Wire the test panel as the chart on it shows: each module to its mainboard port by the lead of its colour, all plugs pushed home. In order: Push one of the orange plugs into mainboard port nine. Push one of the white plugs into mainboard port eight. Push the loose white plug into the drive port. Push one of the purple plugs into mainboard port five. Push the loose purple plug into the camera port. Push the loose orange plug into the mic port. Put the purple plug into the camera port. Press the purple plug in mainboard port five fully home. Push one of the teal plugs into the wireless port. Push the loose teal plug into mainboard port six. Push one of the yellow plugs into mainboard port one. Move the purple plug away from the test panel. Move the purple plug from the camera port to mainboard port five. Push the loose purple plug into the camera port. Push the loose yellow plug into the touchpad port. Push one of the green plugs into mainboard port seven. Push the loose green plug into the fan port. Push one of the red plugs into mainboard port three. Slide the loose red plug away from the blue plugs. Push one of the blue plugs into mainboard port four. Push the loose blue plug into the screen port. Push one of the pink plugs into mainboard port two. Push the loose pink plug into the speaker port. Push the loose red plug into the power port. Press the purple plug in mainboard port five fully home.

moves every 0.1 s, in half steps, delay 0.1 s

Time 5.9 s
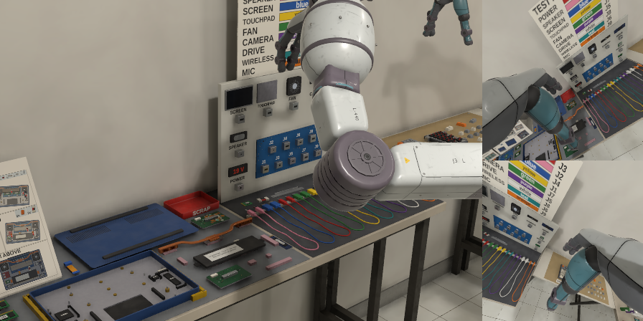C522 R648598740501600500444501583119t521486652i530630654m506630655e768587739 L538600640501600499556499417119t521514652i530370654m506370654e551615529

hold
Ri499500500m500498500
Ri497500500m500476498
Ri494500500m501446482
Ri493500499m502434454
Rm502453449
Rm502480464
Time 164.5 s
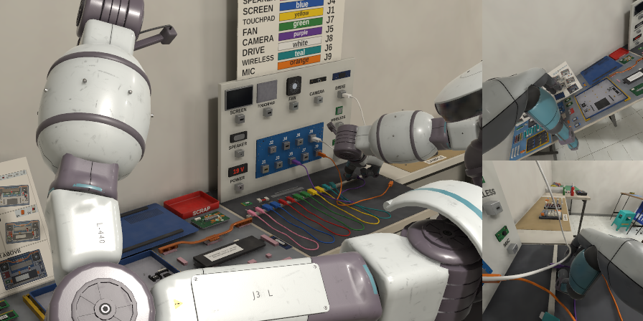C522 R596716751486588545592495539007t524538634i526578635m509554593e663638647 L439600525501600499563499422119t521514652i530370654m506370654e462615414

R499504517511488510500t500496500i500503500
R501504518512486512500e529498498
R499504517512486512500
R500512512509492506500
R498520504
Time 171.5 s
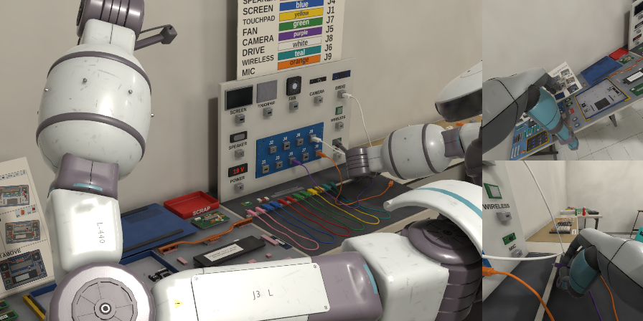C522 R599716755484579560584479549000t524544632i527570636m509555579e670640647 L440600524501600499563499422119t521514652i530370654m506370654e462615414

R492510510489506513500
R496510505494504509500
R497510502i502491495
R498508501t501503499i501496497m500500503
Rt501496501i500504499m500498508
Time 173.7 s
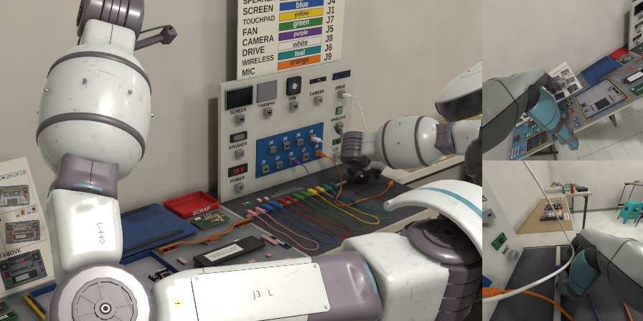C522 R597718756479582553593499538013t524535633i526581635m508555593e666640647 L439600525501600499563499422119t521514652i530370654m506370654e462615414

R500488504500492500500t500503499i500497499m500500499
R502482511500488500500t500501500i500499500m501500500
R504484521500484500500t500504500i500496500
R505492523500486500500i500496501
R503500517501492502500i500496500
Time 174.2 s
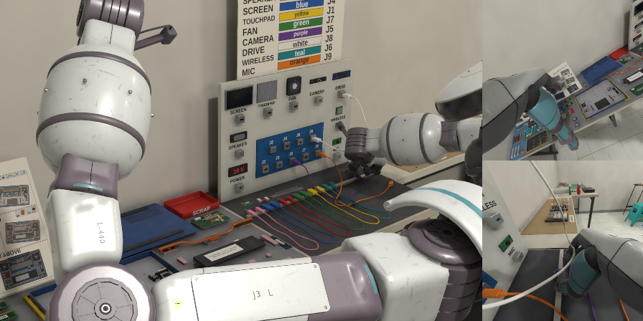C522 R598715759475583550588499547009t524538633i526579635m509555593e670639647 L439600524501600499563499422119t521514652i530370654m506370654e462615414

R500506507t500502500
R498508501t500499500i500498499
R496508498t500503498i501494497m500500497
R498508497t501507497i502491496m500499496
R495508496t500503499i500496499
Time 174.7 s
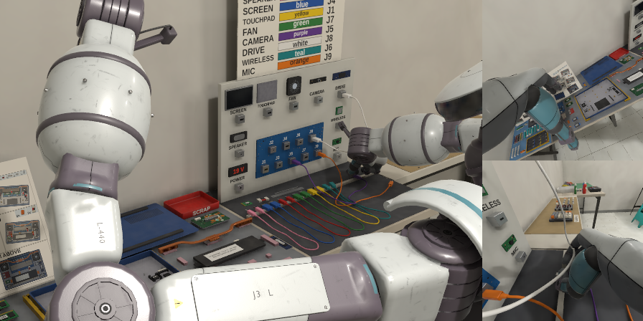C522 R597716760473582550587499549002t524541632i527572634m509555591e670640647 L439600524501600499563499422119t521514652i530370654m506370654e462615414

R492504495m500500496
R491502494t499498501i499502502m500500496
R491502494t500499501m500500496
R492502495t500500501i500500501e494494501
R495506496
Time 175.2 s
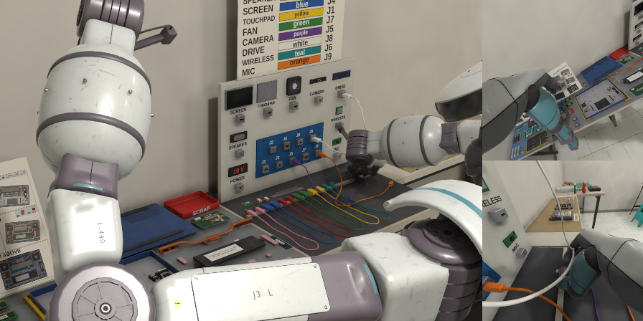C522 R596717759473582550587499549000t525544631i527570634m509554585e669640647 L439600524501600499563499422119t521514652i530370654m506370654e462615414

R495508496m500500501
R497510495
R498512497t499498502i500500501m500500503
R498514497m499500504
R501516495m499500504
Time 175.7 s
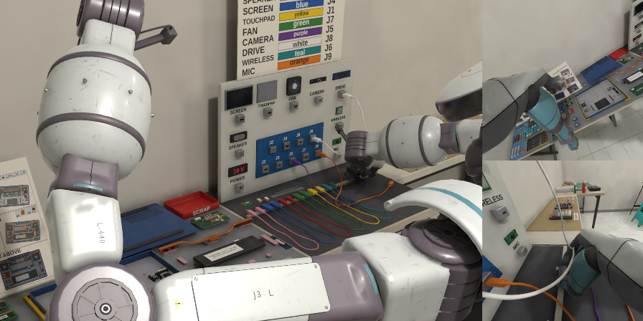C522 R595717758473582550587499549000t526545631i528570634m509554586e668640647 L439600524501600499563499422119t521514652i530370654m506370654e462615414

R503516493m500500503
R503518493499500498500
R502518496
Rt498499501i500499500
R499516503t498503500i500496499m500500498
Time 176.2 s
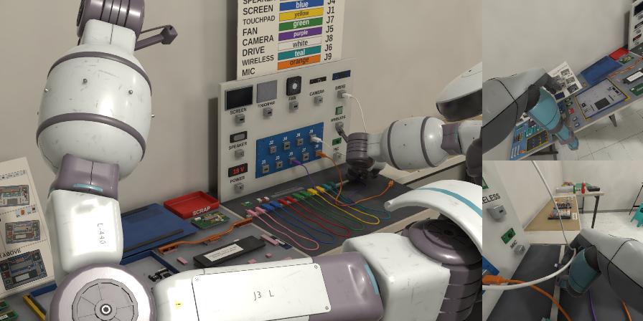C522 R596718756473582551587499549000t526546631i528569634m509554590e670640646 L440600524501600500563499422119t521514652i530370654m506370654e462615414

Rt499506498i501492497m500500496
Rt499507498i501492497
Rt500506499m500500496
Ri501495498m500500496
Ri501494498m500500496
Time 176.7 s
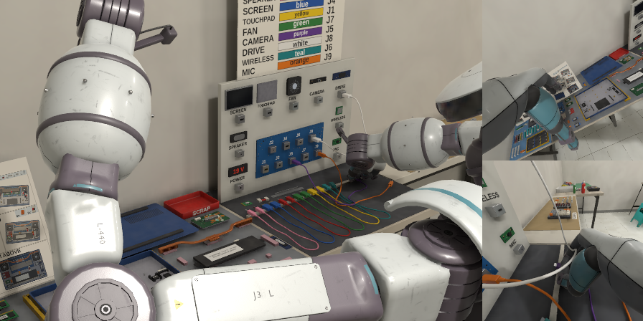C522 R596719756473582551587499549000t525549630i528565633m509554586e670640646 L440600524501600499563499422119t521514652i530370654m506370654e462615414

Rm500500496
Rt499498504i499500503m499500510
Rt499500503i500498502
Rm500501509
Rt499502502i500497500
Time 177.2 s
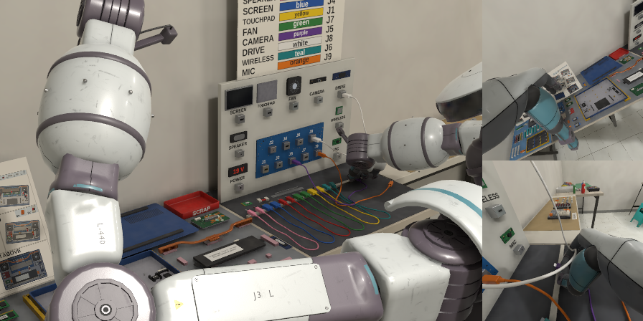C522 R596718756473582551587498549000t525549631i528565634m508553590e670640646 L440600524501600500563499422119t521514652i530370654m506370654e462615414

hold
R499512503
R499506503
R499500503t499496501i499506500
R501496502t500492501i499510500
R503492498500506500500t500497501i499504500
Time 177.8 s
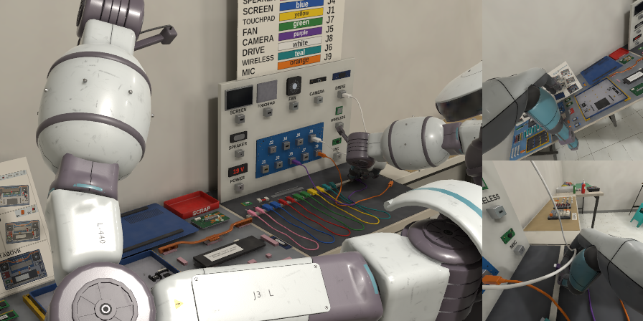C522 R596717756473582550587499549000t524549633i527568635m509554593e671640646 L439600524501600499563499422119t521514652i530370654m506370654e462615414

R505488492500516500500t500495501i499504500
R505488490500524500500t500494500i499505500
R509494488500528500500t500492500i499508500e470498504
R507500489500522500500e475498506
Rt500497500
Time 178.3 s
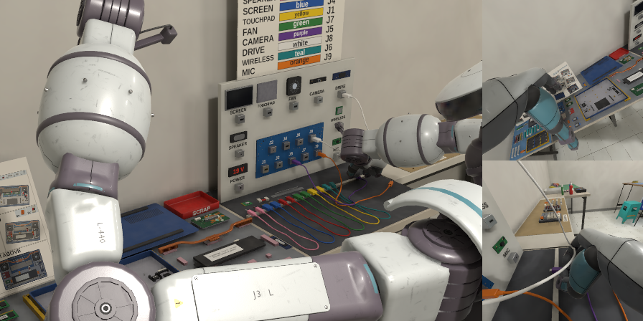C522 R598715754481582554594499534006t524540633i526577636m509554593e667639647 L439600524501600499563499422119t521514652i530370654m506370654e462614414

R503500501499504498500
hold
hold
hold
R496504505499490505500i500499500
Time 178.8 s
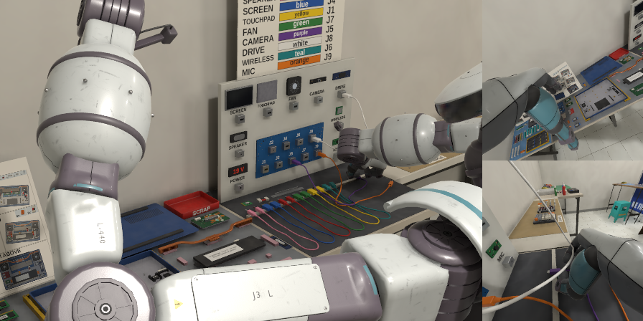C522 R599715753484582555596499530010t524537633i526580636m509554593e666639647 L440600525501600499563499422119t521514652i530370654m506370654e462615414

R493506511495480510500
R495506515493476511500
R495506515494476513500
R496514509496484509500
R499520505
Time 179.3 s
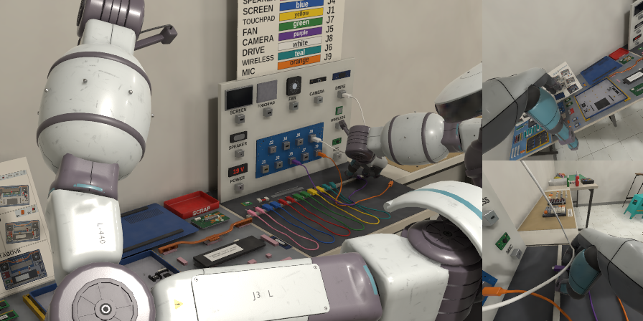C522 R596717756468583547589508545010t524537633i526579636m509554593e672640646 L440600525501600499563499422119t521514652i530370654m506370654e462615414

R498518501
R500510500
hold
hold
Rt500502500i500498500
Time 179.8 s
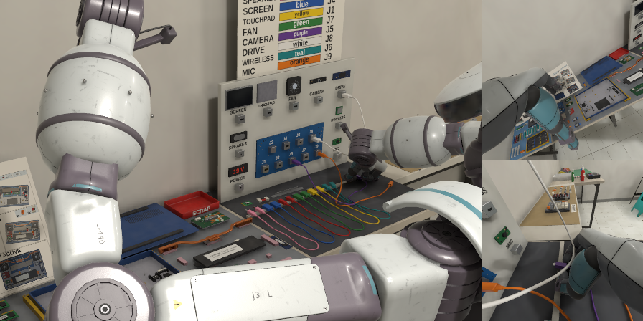C522 R596720756467582546588509546010t524537633i526579636m509554593e672641646 L439600525501600499563499422119t521514652i530370654m506370654e462615414

R500502500t500505500i501495500
Ri501494500
Ri501494500
Rt500503500i500495500
Rt500499500i500499500
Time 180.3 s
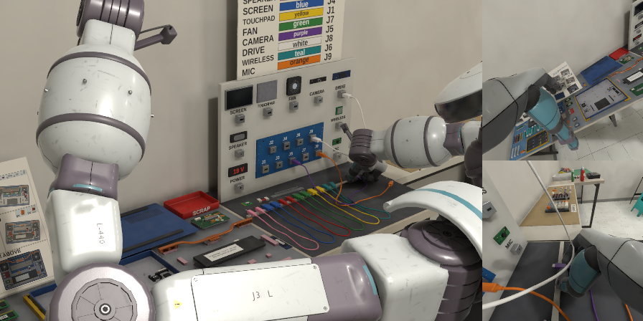C522 R596720756467582546588509546002t524541634i527573636m509554593e672641646 L439600525501600499563499422119t521514652i530370654m506370654e462615414

Rt501503498i501496498m500500499
Rt501507496i502491495m500499496
Rt501511495i502489494
Rm500500496
Rm500500496
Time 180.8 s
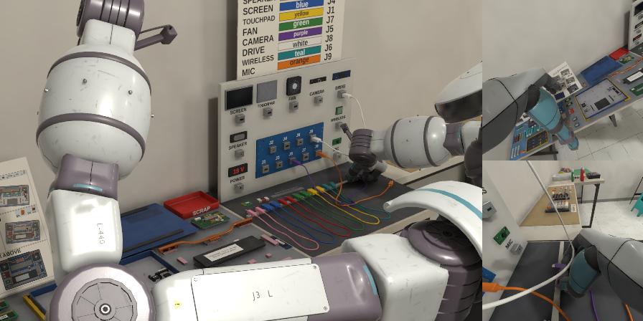C522 R596720756467582546588509546000t524542633i527570635m509554589e672641646 L439600525501600499563499422119t521514652i530370654m506370654e462615414

Rm500500496
Rm500500496
hold
Ri502490496m500500496
R500498500t502511495i502489495m500500496
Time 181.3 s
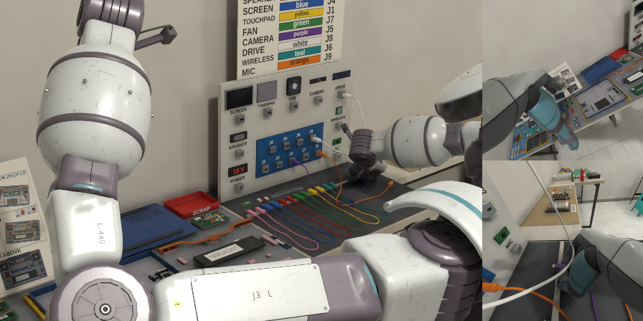C522 R596720756467582546588509546000t524542633i527570635m509554584e672641646 L439600525501600499563499422119t521514652i530370654m506370654e462615414

Rt502512495
R500496500t502513495i502488494m500501498
R500490500e500488500
R502486499
R506484491
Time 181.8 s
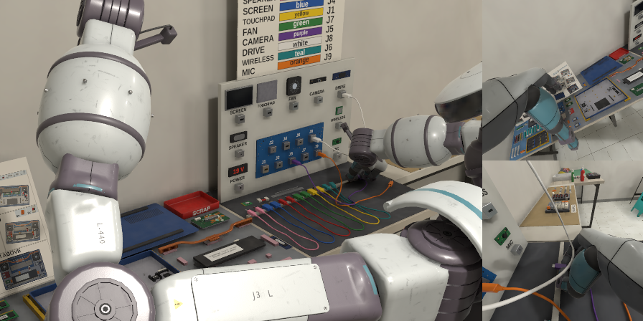C522 R596719756467582546588509546000t524542633i527569635m509555579e672640646 L439600525501600499563499422119t521514652i530370654m506370654e462615414

R516488481
R527490467
R539494453
R546494444e570486484
R546490444e569484482
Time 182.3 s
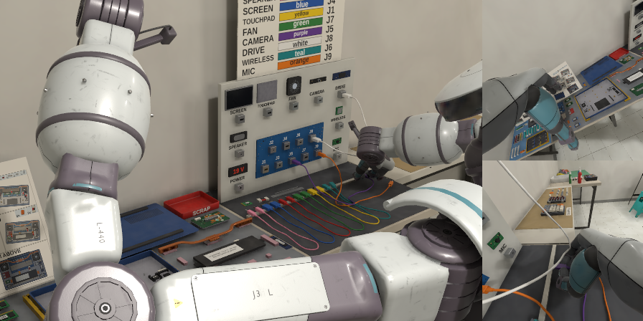C522 R603716748467582546588509546000t524542633i527569635m509555579e686637643 L439600525501600499563499422119t521514652i530370654m506370654e462615414

R532476460499498498500e552484485
R515460479e532484490
R505444490e524480493
R504436488500498500500e522478494
R496426486499496498500e522474494
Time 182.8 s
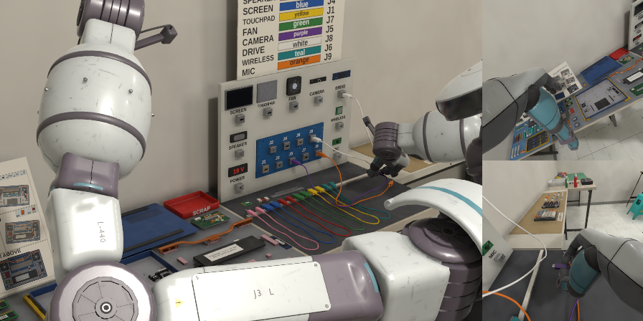C522 R609707740467582546588509547000t524542633i527569635m509555579e695633641 L439600524501600499563499423119t521514652i530370654m506370654e462614414

R491416489499496498500e514472496
R478416490499496498500e498474501
R465410496500496500500e489470505
R457414498499496498500e477472509
R452414501499496498500e468476513
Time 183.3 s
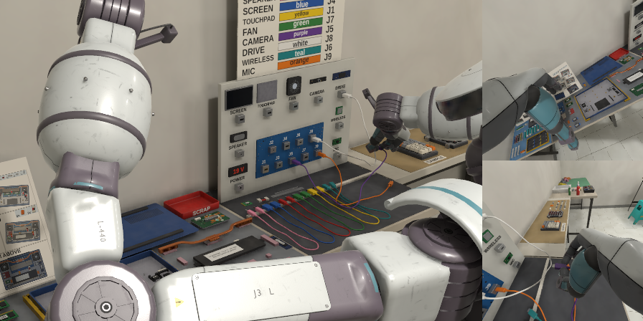C522 R605685737466583545586508550000t524542633i527569635m509555579e697626641 L440600524501600499563499423119t521514652i530370654m506370654e462614414

R443416511500496500500e455474515
R439424518500496500500e445474517
R435436532500496500500e434478519
R433452543501496497500e424478518
R433472552501496497500
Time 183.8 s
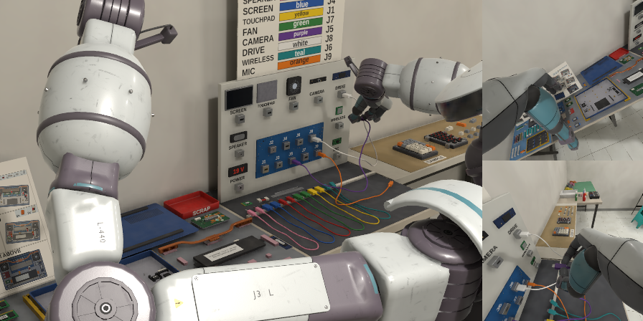C522 R589663741465583543584508554000t524542633i527569635m509555579e684619645 L440600524501600499563499422119t521514652i530370654m506370654e462615414

R439484558
R448498557503498501500
R455500553503496501500e430496508
R464504548 Le500500500
R472502538
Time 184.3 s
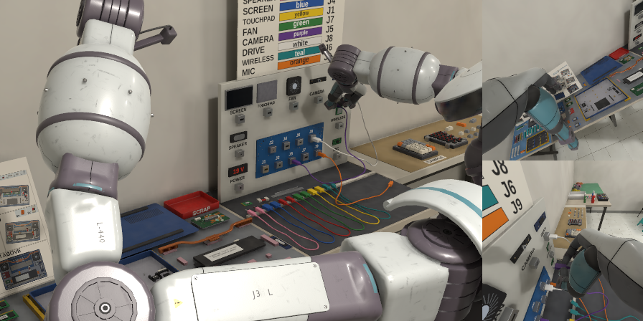C522 R573659756464584541582507557000t524542633i527569635m509555579e661617648 L439600525501600499563499422119t521514652i530370654m506370654e462614414

R485508521
hold
hold
hold
R500500500
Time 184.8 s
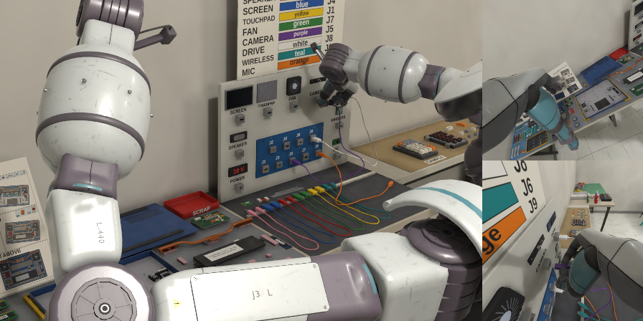C522 R569659761464583542582507557000t524542633i527569635m509555579e654618648 L439600525501600499563499422119t521514652i530370654m506370654e462615414

hold
Rt502514493i503487493m500501499
R499498503t503519490i504482489
R497496507502502499500t503520490i503481489
R494496506502504499500
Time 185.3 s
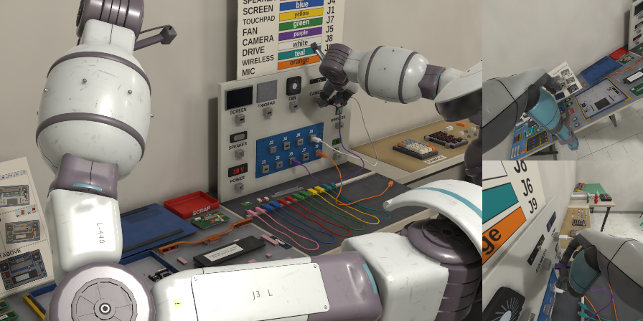C522 R569659761464583542582506557000t524543633i528569635m509556578e653618648 L439600525501600499563499422119t521514652i530370654m506370654e462615414

R491500505
R496500505t503520489
R500500504
hold
R501502502
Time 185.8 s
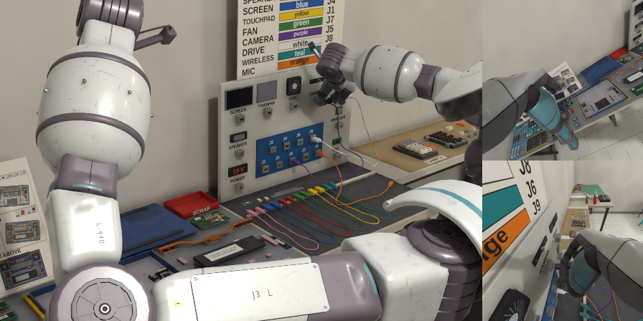C522 R568659763465583543583506555000t524543633i528569635m509556578e651618648 L439600524501600499563499422119t521514652i530370654m506370654e462615414

R499504503
R499504503
R501504502
hold
R502504503
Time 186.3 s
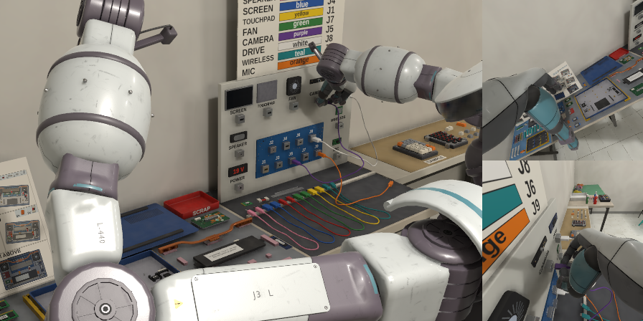C522 R568659763465583544583506555000t523543633i528569635m509556578e651618648 L439600524501600499563499422119t521514652i530370654m506370654e462615414

R502504503
R499502503
hold
R496496500
R493496500e495490499
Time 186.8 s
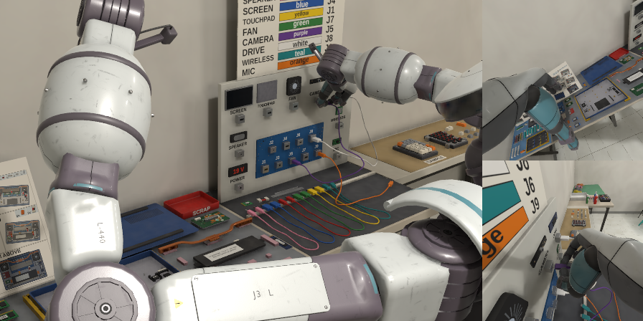C522 R569660763465583543583506555000t523543633i528569636m509556578e651619648 L439600525501600499563499422119t521514652i530370654m506370654e462615414

R491498501
R493498504
R493498504
hold
hold
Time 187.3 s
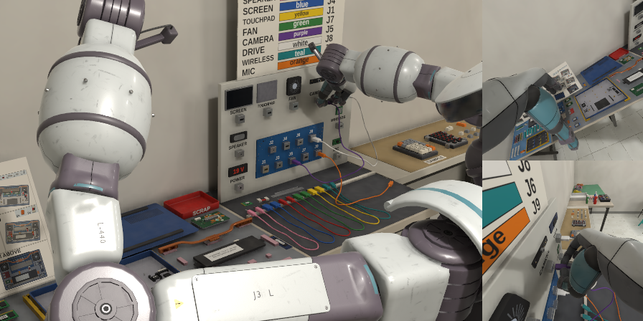C522 R568660764465583544583506555000t522543633i528569636m509556578e650618648 L440600524501600499563499422119t521514652i530370654m506370654e462615414

hold
Rt506520490
R494500501500502500500
R494500501500506500500
R494502501500508500500
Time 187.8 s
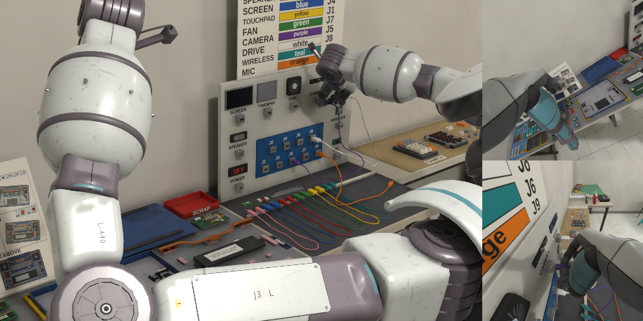C522 R568660763466583544584506553000t523543633i528569636m509556578e649618648 L440600524501600499563499422119t521514652i530370654m506370654e462615414

R495502503500500500500
R494502506501494502500
R495504508502496511500
R492506507499500514500
R489504505499510510500
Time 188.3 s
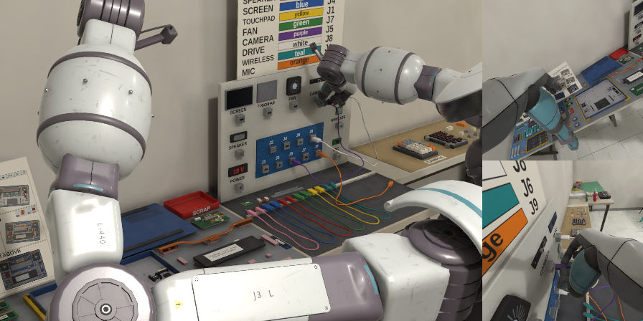C522 R568660764462581545584509554000t522543633i528569636m509556578e651618648 L440600524501600499563499422119t521514652i530370654m506370654e462615414

R487502506499516498500
R485498507498512480500
R486496508496502474500
R490500511498496489500t505520489
R495504510501492506500
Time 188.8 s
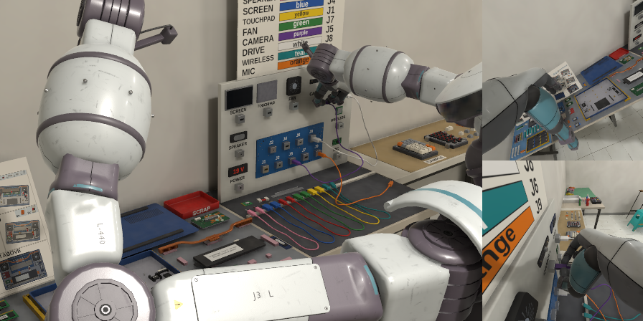C522 R567660764472584546587503549000t522543633i528569636m509556578e643618648 L439600524501600499563499422119t521514652i530370654m506370654e462615414

hold
R495502508499498503500
R492502507
hold
hold
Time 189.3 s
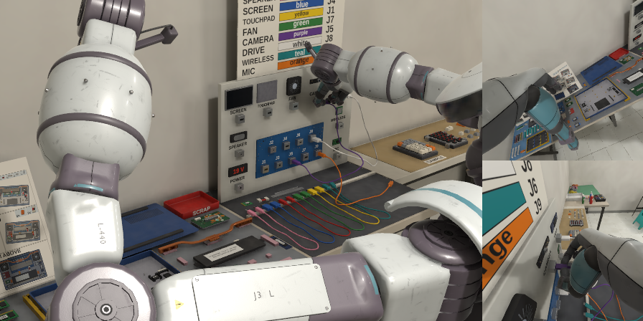C522 R567660764468583546586505551000t522543633i528569636m509556578e645618648 L439600524501600499563499422119t521514652i530370654m506370654e462615414

hold
hold
hold
hold
R497502502t504516493i503484491
R498500501t502506498i501494497
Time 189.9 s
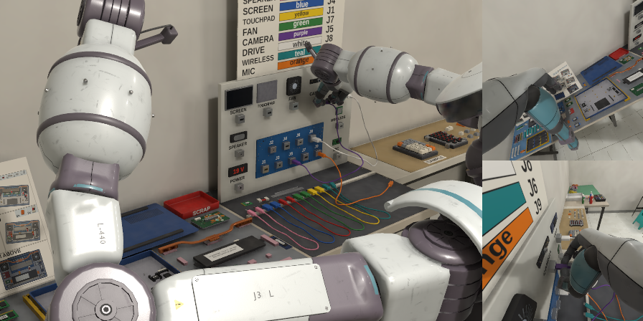C522 R567660764468583546586506551000t522543633i528569636m509556578e645618648 L440600524501600499563499422119t521514652i530370654m506370654e462615414

R499500498t499500500i501500500
R500500496t500499500i501501500
R504498491
R510494482t500501499e528492500
R521486473t500499499i500500499e540486501
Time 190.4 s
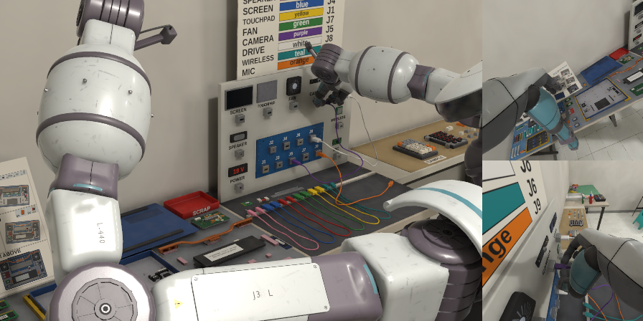C522 R567659763468583546586506551002t522541633i528572636m509556578e649618648 L439600525501600499563499423119t521514652i530370654m506370654e462615414

R529480466t500495499i499504499m500500501e551484499
R529484464500504500500t501494500i498508499m500499506
R529494464500506500500t502497501m500500507
R532500460499510498500t502500501m500500507
R539500456499512498500i500498500m500499510
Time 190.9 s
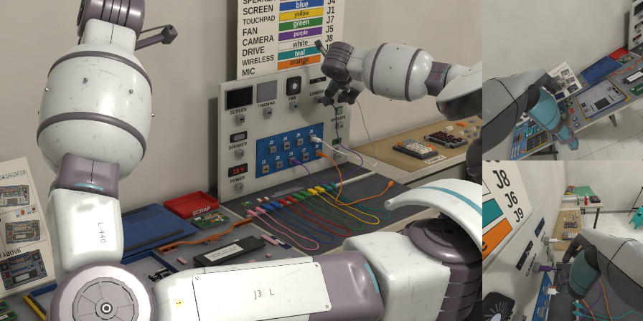C522 R574656754469582547587505549010t523537633i526578635m509555583e660616648 L440600524501600499563499423119t521514652i530370654m506370654e462614414

R544502450499512498500t501504500i501496501
R555508448499514498500t500506500i500496501e552498494
R560518449499516498500t500505500i500495500e551498492
R564530454497518499500t500503500i500495500 Le500500500
R566544462497518499500t500502500i501495500
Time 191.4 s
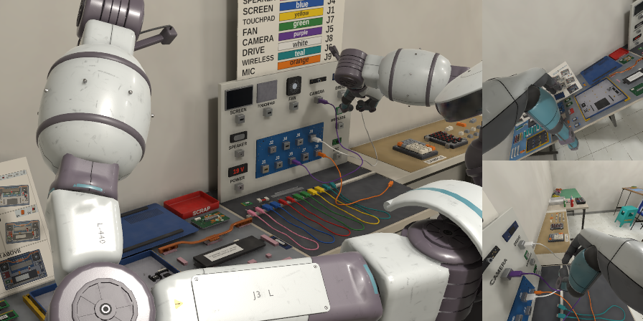C522 R588658741476582552593504537002t524542633i527574636m509554593e674616647 L439600524501600499563499422119t521514652i530370654m506370654e462614414

R570558469498518497500t500503500i501495500e546520491
R571560474501518497500t500504500i501495500e545516489
R570566476499520498500t500504500i500496500e540524490
R569570482498520497500t500504500e530528491
R563570488498516497500t500505500e532522490
